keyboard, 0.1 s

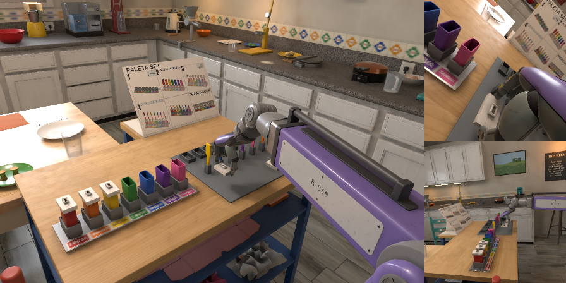R 56 500 807, 1 100 0, -64 0 77, 27, tips 15 13 122, 15 78 123, 7 32 71, -8 28 64, -17 31 56. Base. Camera 589, 2 46 89, 100 -4 0

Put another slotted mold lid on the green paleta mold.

> a20 r5 s10 x15
